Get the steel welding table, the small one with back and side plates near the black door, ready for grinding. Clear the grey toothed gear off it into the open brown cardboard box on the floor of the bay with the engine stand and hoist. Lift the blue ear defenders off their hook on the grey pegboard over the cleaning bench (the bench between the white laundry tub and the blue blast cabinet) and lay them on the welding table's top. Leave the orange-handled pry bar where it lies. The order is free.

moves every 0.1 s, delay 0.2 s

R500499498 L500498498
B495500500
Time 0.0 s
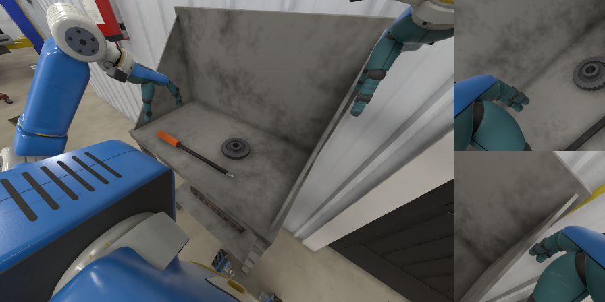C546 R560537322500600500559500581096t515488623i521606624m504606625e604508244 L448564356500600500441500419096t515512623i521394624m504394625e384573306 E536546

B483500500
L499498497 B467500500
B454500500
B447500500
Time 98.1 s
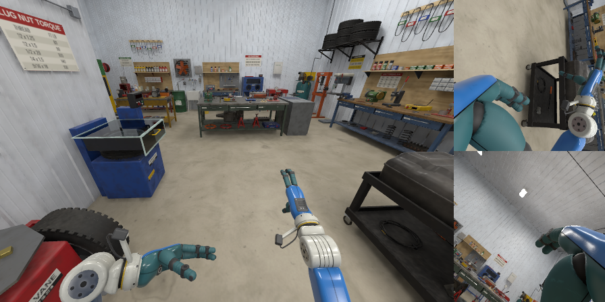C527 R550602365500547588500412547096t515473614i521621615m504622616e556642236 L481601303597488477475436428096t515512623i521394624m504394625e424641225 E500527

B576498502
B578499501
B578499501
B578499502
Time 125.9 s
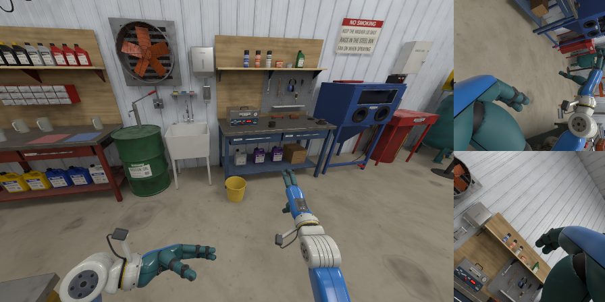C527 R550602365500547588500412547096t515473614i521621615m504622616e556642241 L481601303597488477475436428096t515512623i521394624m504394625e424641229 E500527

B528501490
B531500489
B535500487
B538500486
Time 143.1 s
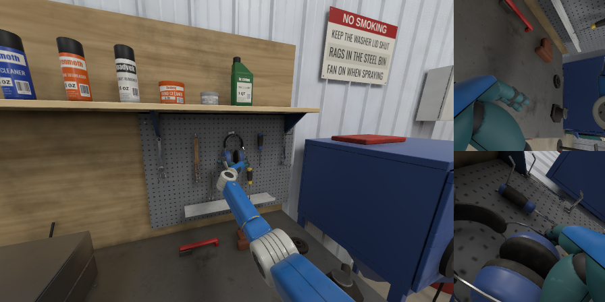C512 R503558459465487593593504536096t515464606i522630607m504631608e525584332 L460606295599488508498436423096t515512623i521394624m504394625e428646206 E482512

hold
Rt500504504m500495504
Rt500504503i499500500m500494504
Ri500501499m500494504
Rt500503502m500495504
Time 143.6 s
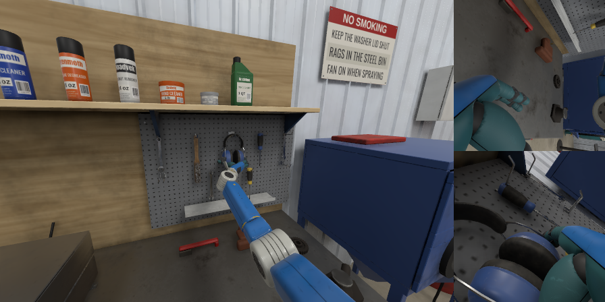C512 R503558459465487593593504536096t515467611i521625611m504626612e525584331 L460606295599488508498436423096t515512623i521394624m504394625e428646206 E482512

Rt500503502m500495504
Rm500495504
Rt500503502m500500499
Ri500496502m500497500
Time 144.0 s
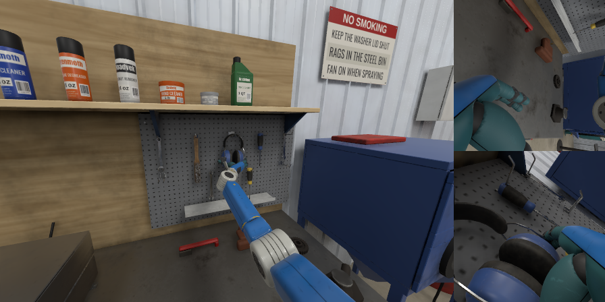C512 R503558459465488593593504536096t515471613i521626610m504620617e525584331 L460606295599488508498436423096t515512623i521394624m504394625e428646206 E482512

Rt500515507i499488506m500492501
Rt501529511i499479509m500486504
Rt502533510i499479508m500485504
Rt502532508i500480507m501482504
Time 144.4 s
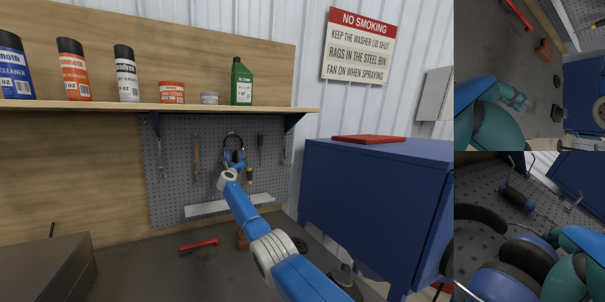C512 R503558459465488593593504536096t515475616i521622612m504618617e525584331 L460606295599488508498436423096t515512623i521394624m504394625e428646206 E482512

Ri500479507m501481504
hold
Rm500481504
hold
R500492498
R501483497
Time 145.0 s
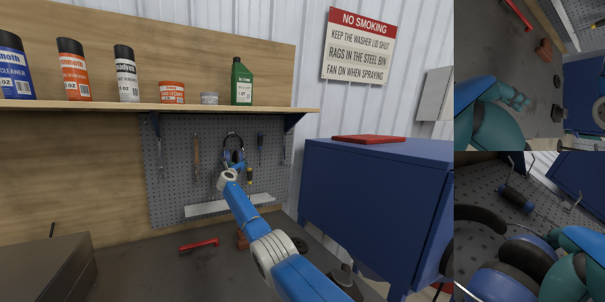C512 R503558459465488593593504535096t516481618i521618615m504617618e525584331 L460606295599488508498436423096t515512623i521394624m504394625e428646206 E482512

R502475492
R505473486
R508478475t500529507
R511486464
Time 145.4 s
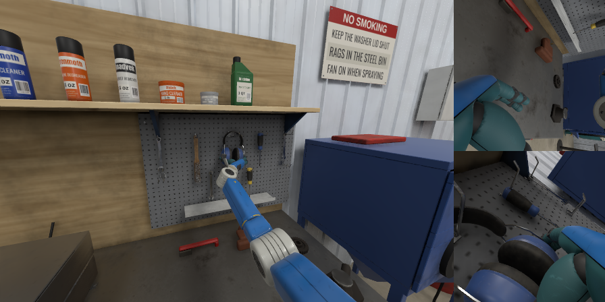C512 R503553458465488593593504536096t516480618i521617615m504616619e526584331 L460606295599488508498436423096t515512623i521394624m504394625e429646206 E482512

R514495457
R515497455e514539485
R514500455e514535484
R512505455500500499500e512535481
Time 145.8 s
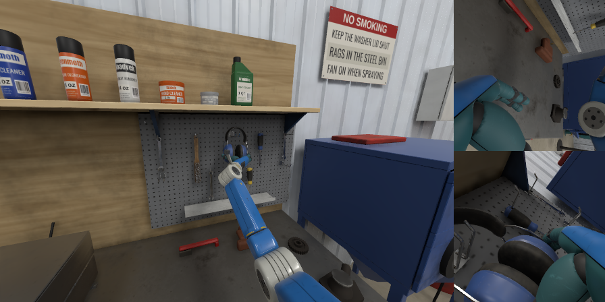C512 R507548445465488593593504536096t515480618i521617615m504616619e529597327 L460606295599488508498436423096t515512623i521394624m504394625e429646206 E482512

R509515455499501499500e511536478
R506525456499501499500t500528507m501482504e517535477
R503533458499501499500e521534474
R503536458498501498500e518534470
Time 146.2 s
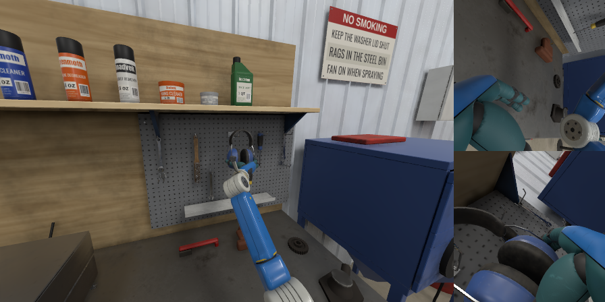C512 R512551427465489593593504535096t515480618i521617615m504616619e534612320 L460606295599488508498436423096t515512623i521394624m504394625e428646206 E482512

R503535458498501498500e512533467
R503535457498501499500e516530467
R502535457498501499500e523525469
R502535457498501498500e523523467
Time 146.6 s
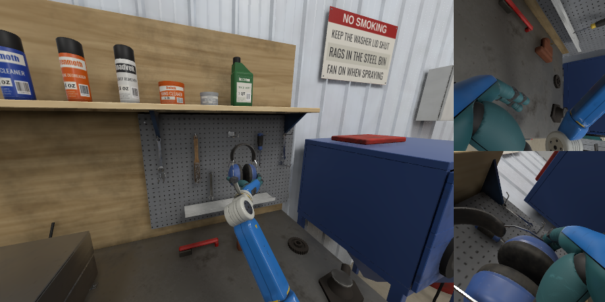C512 R514566410466492594594503534096t514480618i521617615m504616619e541627307 L460606295599488508498436423096t515512623i521394624m504394625e428646206 E482512

R503536457498501498500t501527507i499481506m501481504e518523462
R503535458499501499500e514521459
R503534459499501499500e513519458
R502534460498501498500e512516458
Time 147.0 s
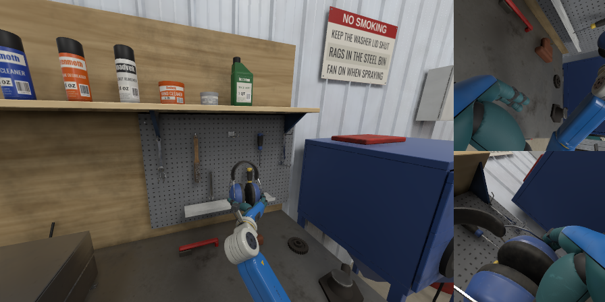C512 R515581392467496594594501533096t514480618i521616616m504616619e549637293 L460606295599488508498436423096t515512623i521394624m504394625e428646206 E482512

R502529465498501498500e511512463
R501522472499501499500e509507471
R501513483
R500505492
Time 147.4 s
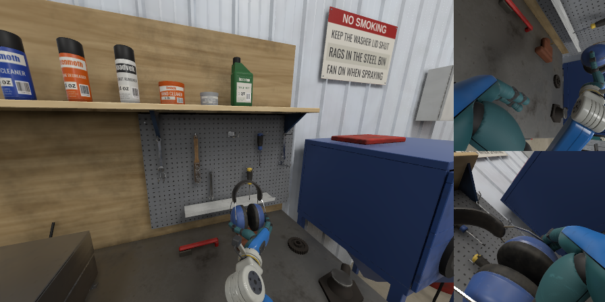C512 R516595377469499595595500531096t515479618i521616616m504615620e555644276 L460606295599488508498436423096t515512623i521394624m504394625e428646206 E482512

R500501498
hold
hold
B500500501
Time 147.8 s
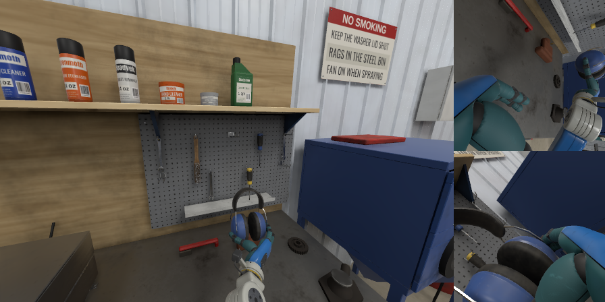C512 R516599372469500595595500531096t515479618i521616616m504615620e556645271 L460606295599488508498436423096t515512623i521394624m504394625e428646206 E482512

B498502504
Rt501527507 B494507509
R499497497500500500500 B488512516
R497496495 B483517523
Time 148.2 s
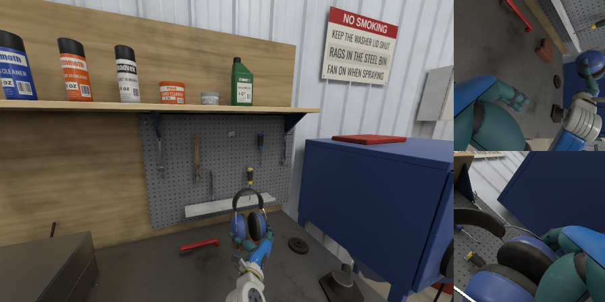C512 R516599372469500595595500531096t515479618i521616616m504615620e556645271 L459606295599488508499436423096t515512623i521394624m504394625e428646206 E482512

B478521529
B473526535
B468529541
B464533547
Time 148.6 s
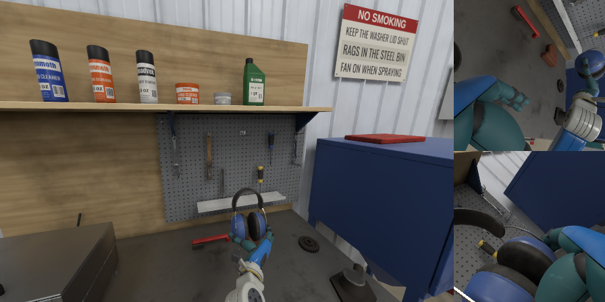C512 R515599372469500595595500531096t515478618i521615616m504614620e555645270 L459606294599488508499436424096t515512623i521394624m504394625e427646205 E482512

B461536552
B457539556
B453542560
B451544563
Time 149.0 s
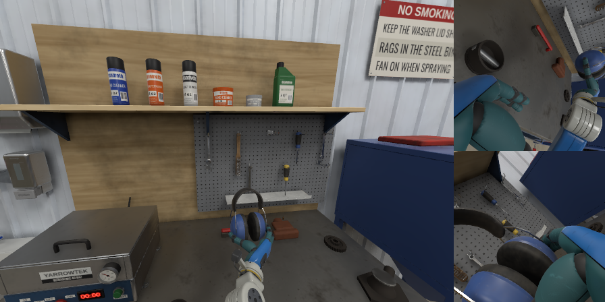C512 R515599372469500595595500531096t515478618i521615616m504614620e555645270 L459606295599488508499436423096t515512623i521394624m504394625e428646205 E482512

B449546566
B446547569
B445548570
Rt500527507i499483505 B445548570
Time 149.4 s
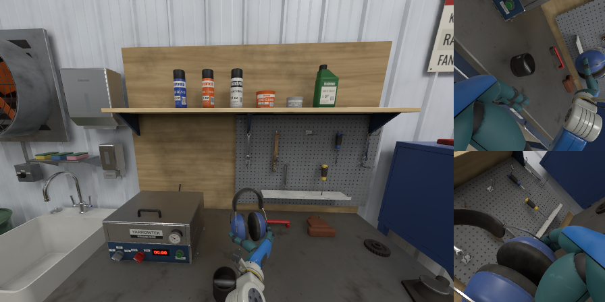C512 R516599372469500595595500531096t515478618i521615616m504614620e556645271 L460606295599488508498436423096t515512623i521394624m504394625e428646206 E482512

B445548570
B445548570
B447547568
B448546567
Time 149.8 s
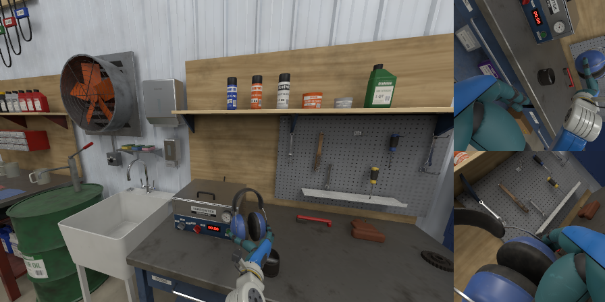C512 R516599372469500595595500531096t515478618i521615617m504614620e557645271 L460606295599488508498436423096t515512623i521394624m504394625e429646206 E482512

B450545565
B453543561
R503498499 B456540557
B459537553
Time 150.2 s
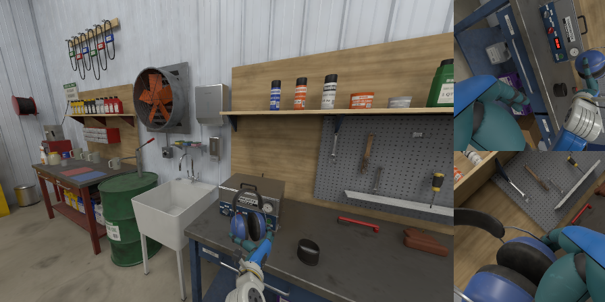C512 R516599372469500595595500531096t515478617i521614617m504614620e557645271 L460606295599488508498436423096t515512623i521394624m504394625e429646206 E482512

B463533548
B468530542
B472526537
B477522531
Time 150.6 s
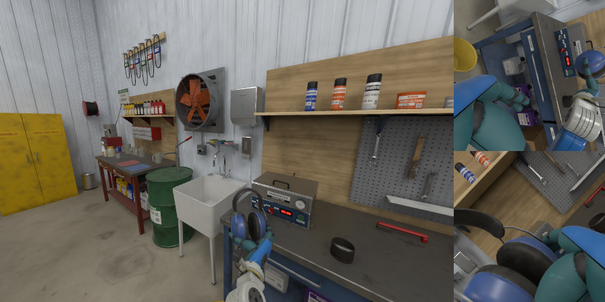C512 R516599373469500595595500531096t515477617i521614617m504614620e558645272 L460606295599488508498436423096t515512623i521394624m504394625e430646207 E482512

B481518525
B486513518
B491508511
hold
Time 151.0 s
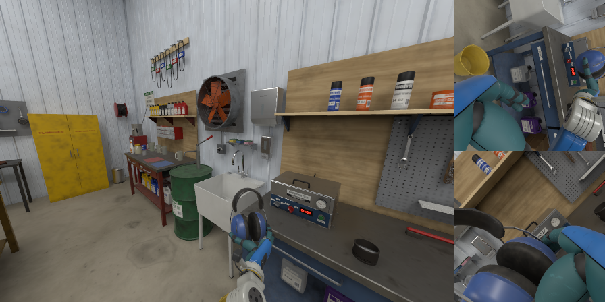C512 R516599373469500595595500531096t515477617i521614617m504613620e557645272 L460606295599488508498436423096t515512623i521394624m504394625e430646207 E482512

hold
hold
hold
hold
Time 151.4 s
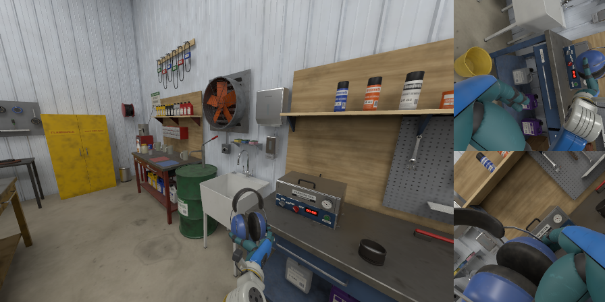C512 R516599373469500595595500531096t515477617i521614617m504613620e557645272 L460606296599488508498436423096t515512623i521394624m504394625e429646207 E482512

hold
hold
hold
hold
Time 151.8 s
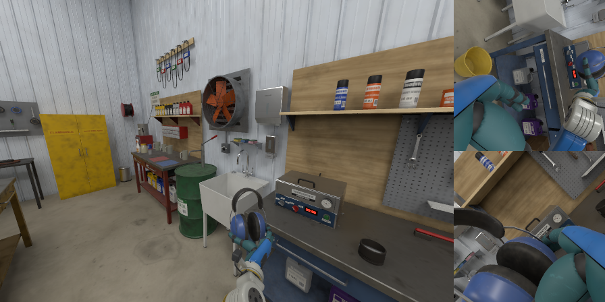C512 R516599372469500595595500531096t515477617i521614617m504613620e556645271 L459606295599488508498436423096t515512623i521394624m504394625e428646206 E482512

Rt501527507i499485504m501483503
hold
E507501
E526506
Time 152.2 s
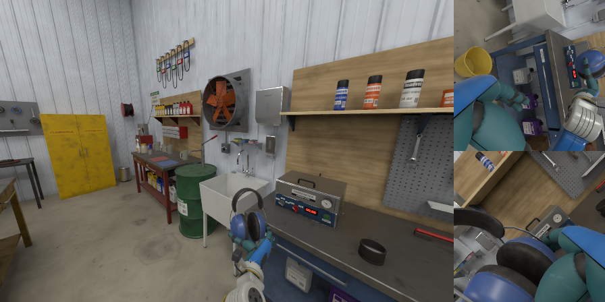C512 R516599372469500595595500531096t515477617i521614617m504613620e556645271 L459606295599488508498436423096t515512623i521394624m504394625e428646206 E482512

E555512
E587520
E616526
E639531
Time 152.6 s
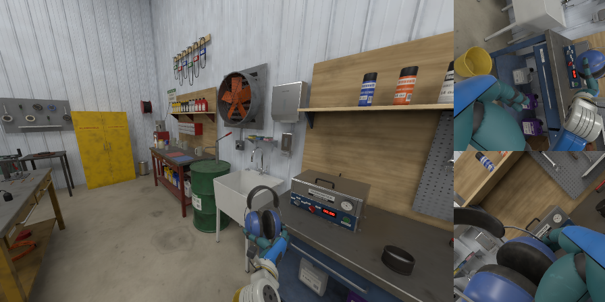C514 R535598368482500598598500518096t515478617i521614617m504613620e561644263 L469605299599488495488436424096t515512623i521394624m504394625e426645215 E490514

E653534
E657536
E651534
E635531
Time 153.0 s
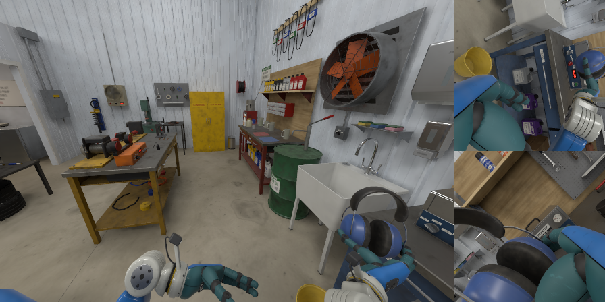C521 R605596323540500592592500460096t515478617i521614617m504613620e568642221 L511603302579488441448436444096t515512623i521394624m504394625e429643257 E523521

E611525
E578517
hold
hold
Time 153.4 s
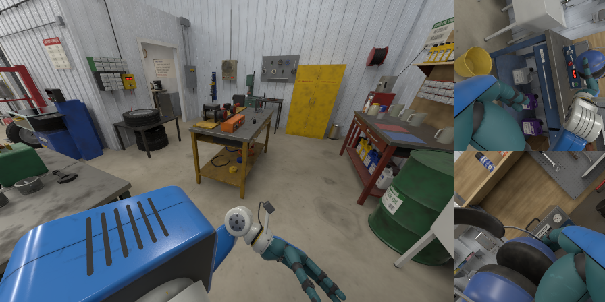C528 R637593251583500556556500417096t515478617i521614617m504613620e551639184 L547600283535488407426436480096t515512623i521394624m504394625e453640288 E556529

hold
hold
hold
hold
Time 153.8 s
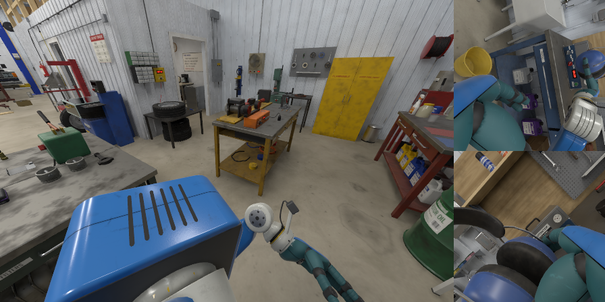C530 R638593236588500547547500412096t515478617i521614617m504613620e546639178 L552600277525488404424436488096t515512623i521394624m504394625e460640293 E562530

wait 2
B502500502
B506501504
B509502507
B513502510
Rt500526507m501482503 B516502513
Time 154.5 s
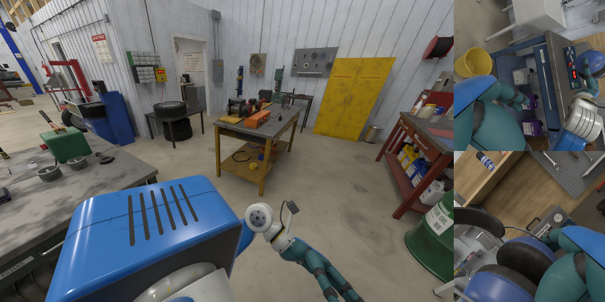C530 R639593236588500547547500412096t515478617i521614617m504613620e546639179 L553600278525488404424436488096t515512623i521394624m504394625e460640293 E562530

B520503515
B523504518
B527504520
B530504523
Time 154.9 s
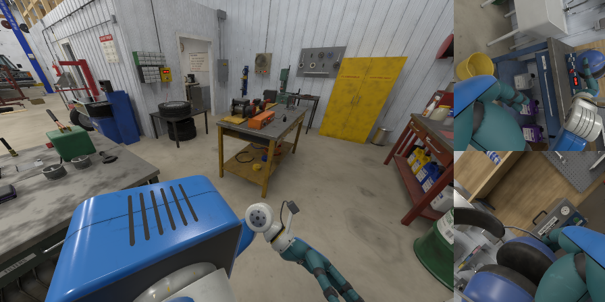C530 R639593236588500547547500412096t515478617i521614617m504613620e546639179 L553600278525488404424436488096t515512623i521394624m504394625e460640293 E562530

B533505526
B536506528
B539507530
B542507533
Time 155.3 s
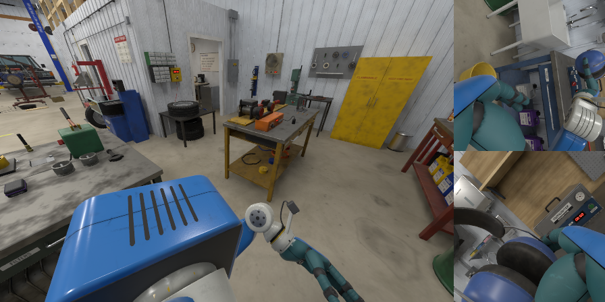C530 R639593236588500547547500412096t515478617i521614617m504613620e546639179 L553600278525488404424436488096t515512623i521394624m504394625e460640293 E562530

B546508535
B548508537
B551509540
B553509541
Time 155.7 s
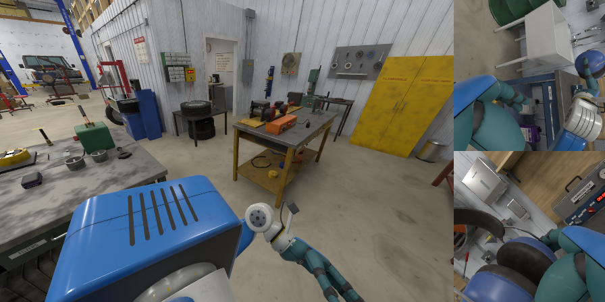C530 R639593236588500547547500412096t515478617i521614617m504613620e546639179 L553600278525488404424436488096t515512623i521394624m504394625e460640293 E562530

B556510543
B559510546
B560511547
B562511548
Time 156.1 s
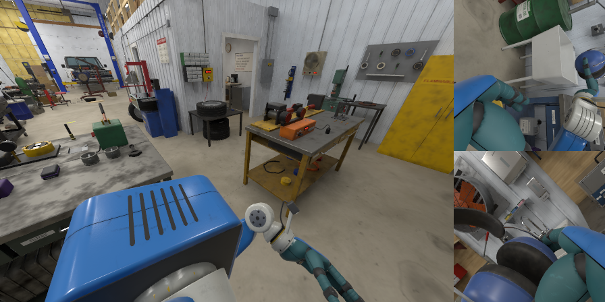C530 R639593236588500547547500412096t515478617i521614617m504613620e546639179 L552600278525488404424436488096t515512623i521394624m504394625e460640293 E562530

B564512550
B566512551
B568513552
B570513554
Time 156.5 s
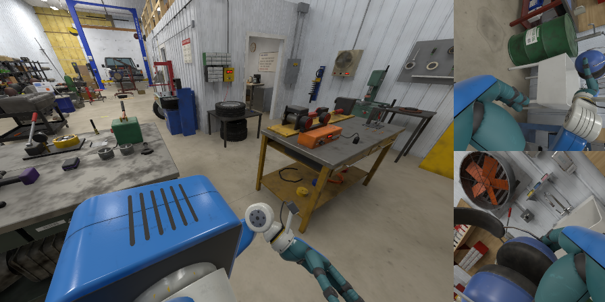C530 R638593236588500547547500412096t515478617i521614617m504613620e545639179 L552600278525488404424436488096t515512623i521394624m504394625e459640293 E562530

B571513555
B573513557
B573514557
B574514558
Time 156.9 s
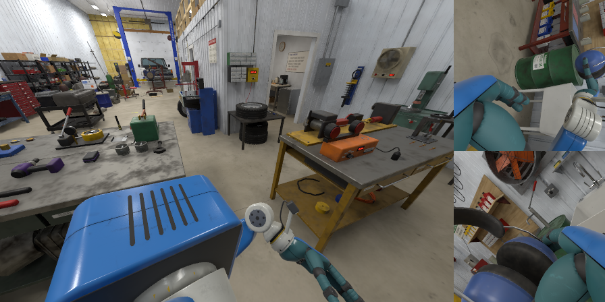C530 R638593236588500547547500412096t515478617i521614617m504613620e546639179 L552600278525488404424436488096t515512623i521394624m504394625e459640293 E562530

Ri500486504m501481503 B574514558
B575514558
B577515559
B577515560
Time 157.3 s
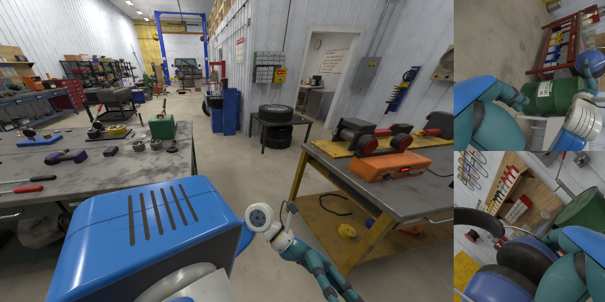C530 R638593236588500547547500412096t515478617i521614617m504613620e545639179 L552600278525488404424436488096t515512623i521394624m504394625e459640293 E562530

B576515559
B576515559
B575515559
B575514559
